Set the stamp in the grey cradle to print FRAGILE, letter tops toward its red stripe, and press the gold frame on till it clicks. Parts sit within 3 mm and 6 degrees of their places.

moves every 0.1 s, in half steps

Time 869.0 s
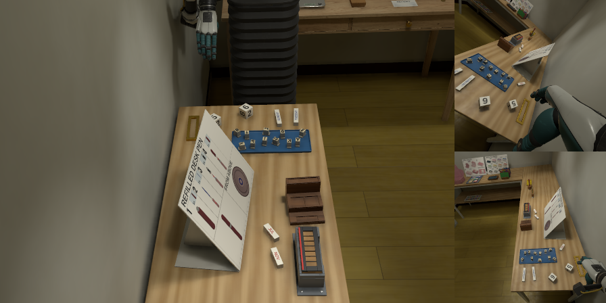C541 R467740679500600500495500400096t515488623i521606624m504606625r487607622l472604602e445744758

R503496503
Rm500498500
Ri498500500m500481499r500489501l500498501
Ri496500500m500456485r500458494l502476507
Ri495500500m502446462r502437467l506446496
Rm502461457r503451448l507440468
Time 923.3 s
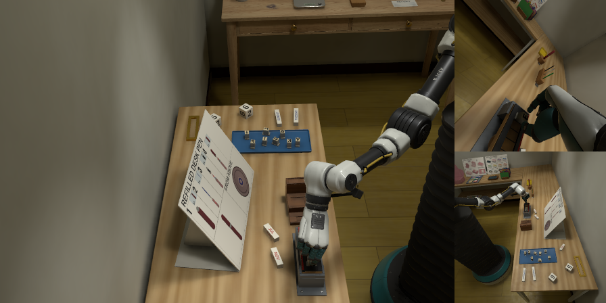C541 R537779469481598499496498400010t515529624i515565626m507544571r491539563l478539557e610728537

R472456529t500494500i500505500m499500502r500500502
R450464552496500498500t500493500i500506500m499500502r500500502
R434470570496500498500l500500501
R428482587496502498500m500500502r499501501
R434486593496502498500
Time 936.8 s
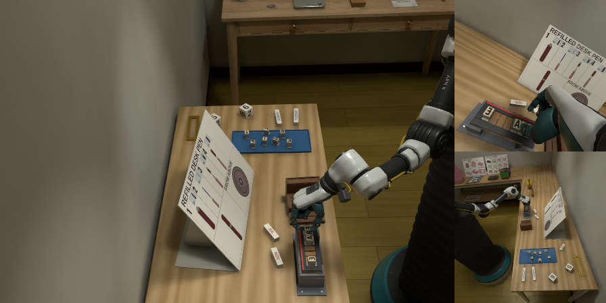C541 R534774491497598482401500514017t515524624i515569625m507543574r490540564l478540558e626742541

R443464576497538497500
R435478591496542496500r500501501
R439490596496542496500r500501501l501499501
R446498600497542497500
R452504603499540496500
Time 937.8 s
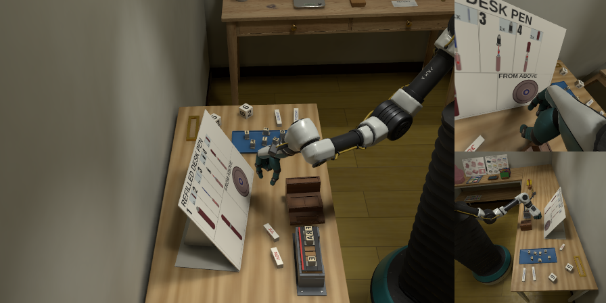C541 R510776543490598482433507574020t515522624i515571626m506543574r490540566l479539560e606741563

R494514613503538500500
R498514615504538499500
R499512613504538499500
R501514615504538499500
R504514615504538499500
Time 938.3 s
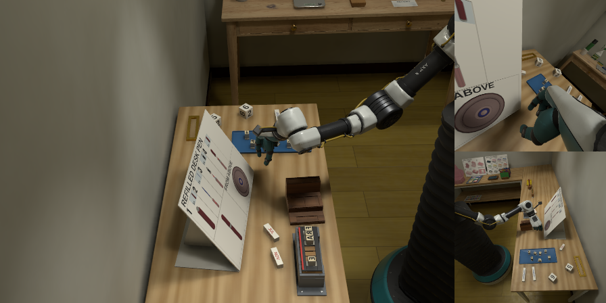C541 R508780572486598489461505592020t515522624i515571626m506543574r490540566l479539560e603742577

R507516615504538499500
R508514613504540499500
R509516612504540499500
R511516611506538500500
R513516601506536500500
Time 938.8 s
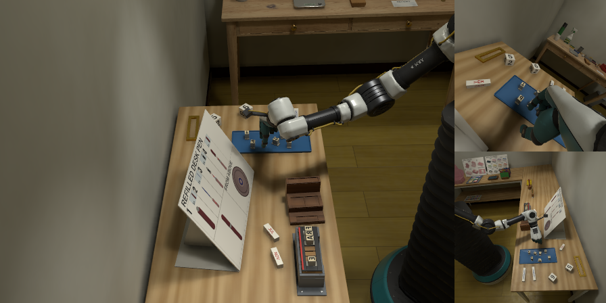C541 R510785601484599497494502600020t515522624i515571626m506543574r490540566l479539560e600739591

R514516588506534500500
R515518568504532502500
R514518553503528503500
R510514537501522501500
R508508523501514501500
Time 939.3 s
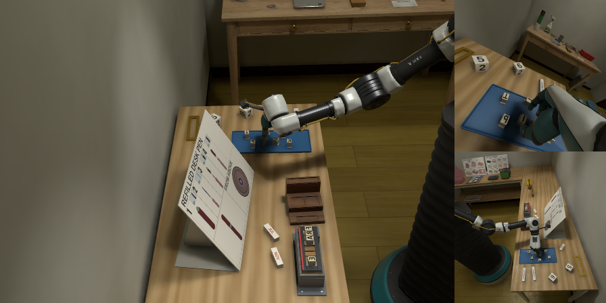C541 R512791616483599503518500598020t515522624i515571626m506543574r490540566l479539560e597736595

R507504510500508500500
hold
hold
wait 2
R503504500
R501516499500500503500
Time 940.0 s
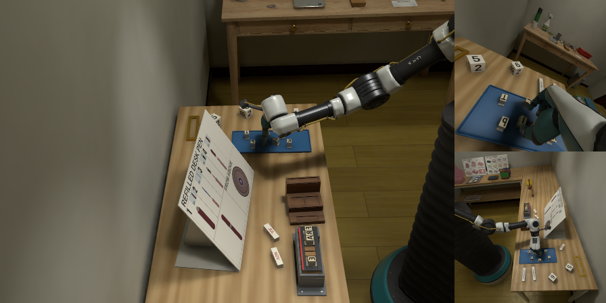C541 R513792617484599504521500598020t515522624i515571626m506543574r490540566l479539560e596735594

R503524497
R503524497
R503518500
R503512500t500505500i500494500
R504506499
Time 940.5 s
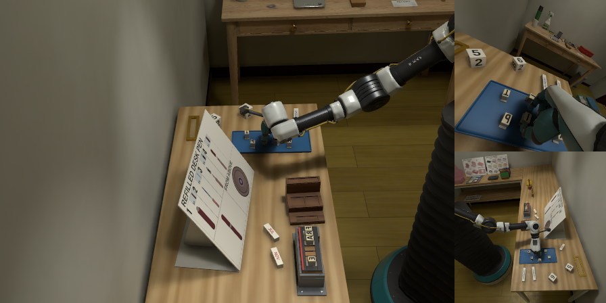C541 R512798617483598504521500598016t515525624i515568626m506543574r490540566l479539560e596735591

R504502499i500494500
Rt499504500i500494500
Rt499504500i500494500
Rt500504500i501493500
Rt500501500i500497499
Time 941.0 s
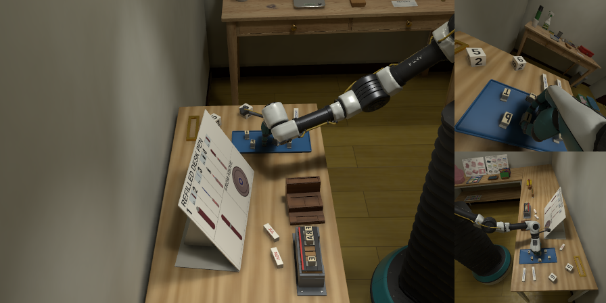C541 R512799617482598504521500598008t515529625i515561626m506543574r490540566l479539560e596735591

Rt501505499i501494498m500500499r500500499l500500499
Rt501510497i501490496m500500497r500500497l500500497
Rt501512496i502489496
R503486500m500500497r500500497l501500497
R503472500t501513497i502489497m500500497r500500497
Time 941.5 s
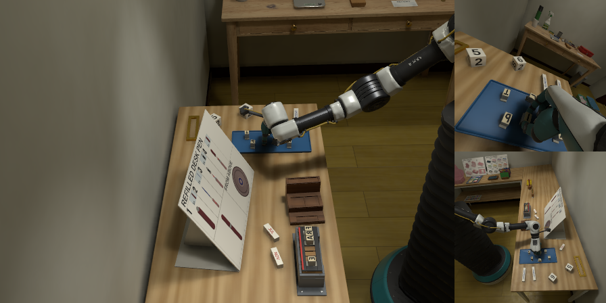C541 R512798617482598504521500598007t515530624i516560625m507544571r491540563l479539556e596735591

R500458492500496500500m500500497l501501498
R499450476499490499500t501512497m500500497r500500497l500500498
R493450449499482499500
R490460419496472498500i502487496m500500497r499500497l500500498
R488470394496466498500
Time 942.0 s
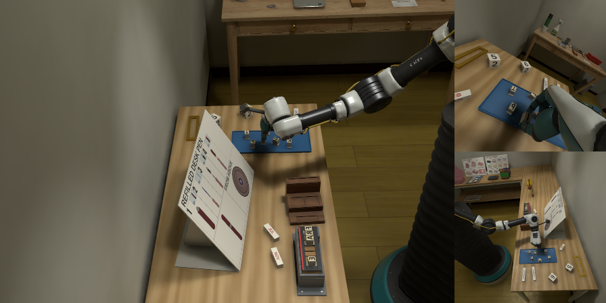C541 R510788605483599499506502600007t515530624i516560626m507544566r490540559l479540553e598737591

R488478385494464500500m500500497r500501498l500501498
R486480384494464500500
R486482386494464500500
R486482386494462503500t502511497i501488496m500501498r499501499l500501499
R489484386496462504500
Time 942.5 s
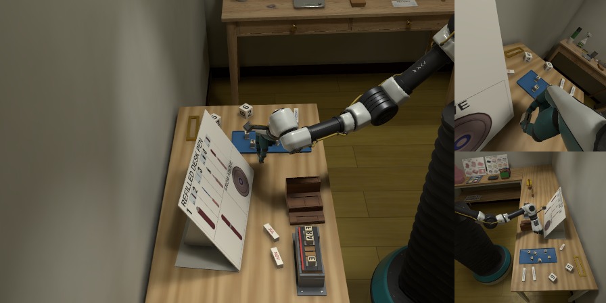C541 R506784575485598490474506596007t515530624i516560626m507545563r490541557l478541551e599738578

R492482384497460503500
R498478384499462501500r500502499l500501500
R502476385497462503500
R506474384497462503500
R510472386499464501500
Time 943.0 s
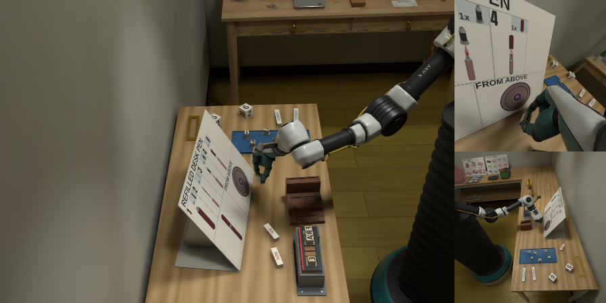C541 R506779546488598484443507582007t515530624i515560626m507545563r490543556l478542551e602737564

R513472386499464501500
R515472387498462504500
R517472387498462504500
R523470387500462503500
R527472386501462504500
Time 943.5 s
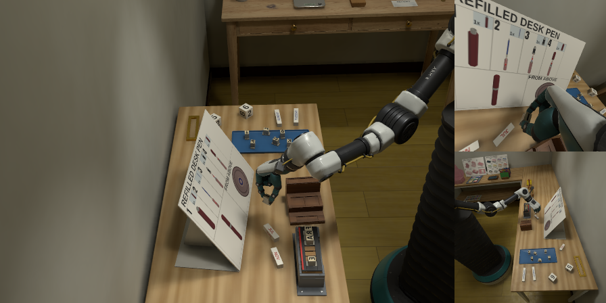C541 R510773517492598481420505559007t515530624i515560626m507545563r490543556l478542551e605734550

R533474389501460504500
R540476391500458506500
R553482398501458504500
R566490404501460504500
R570500417503464503500
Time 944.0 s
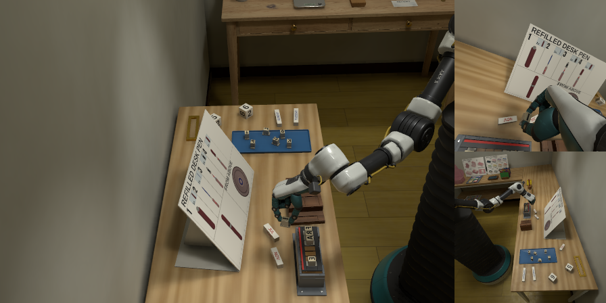C541 R522769491496598480404501528007t515530624i515560626m507545563r490543556l478542551e614733539

R570510431501468501500
R561514445503472500500
R552520456503474500500
R541518467501478501500
R530516480501484501500
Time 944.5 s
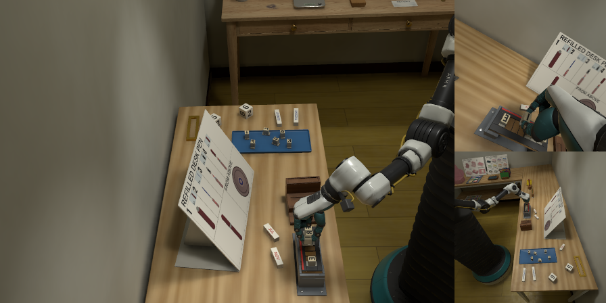C541 R535774479499598482400500506007t516530624i515560626m507545563r490543556l478542551e624736535

R519506488501490501500
R509500495
R504498499500498500500
hold
hold
hold
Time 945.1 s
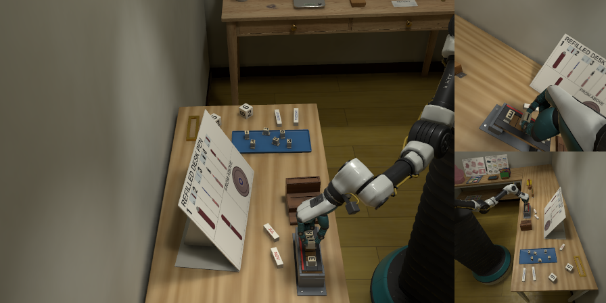C541 R537775478500598482400500502007t516530624i515560626m507545563r490543556l478542551e625737535

R503486500496500501500
R501474499493500501500
R500460500486502500500
R499458501480502499500
R501478504473502495500t500512497
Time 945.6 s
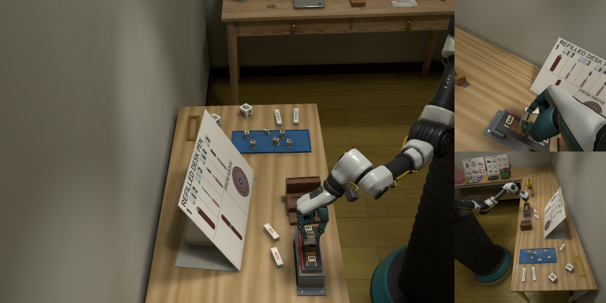C541 R536768478500596471400500503007t515530624i515560626m507545563r490543556l478542551e626738536

R505504506472500491500
R505522506479500489500
R504528502489500494500
R504526502496500496500
R506518500
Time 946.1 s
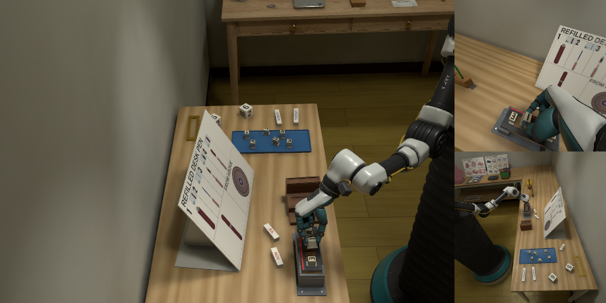C541 R537774478506591459400507503007t515530624i515560626m507545563r490543556l478542551e626742541

R504506502
hold
R503496500
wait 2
R503502500499502501500
R504508499497502503500
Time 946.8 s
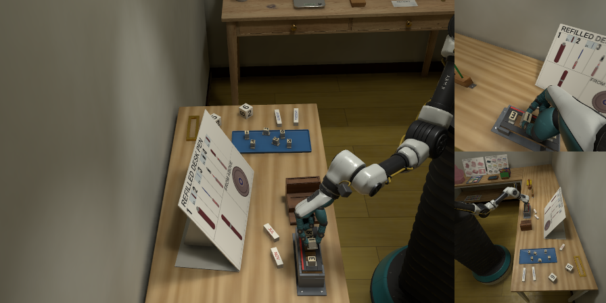C541 R537775478505591459400507503007t515530624i515560626m507545563r490543556l478542551e626742541

R504518499497502503500
R503522500
R503522500
R503516500
R503508500
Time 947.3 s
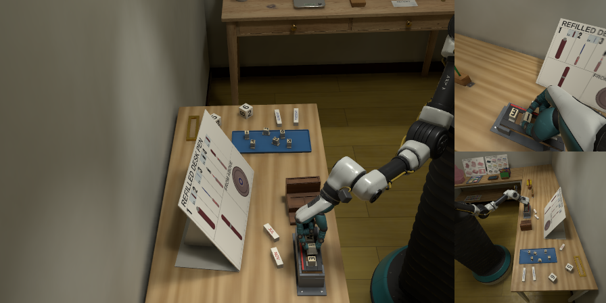C541 R537780478504591458400506504007t515530624i515560626m507545563r490543556l478542551e627744542

R503504500
R503502500
R503502500
R503504500
R501504499
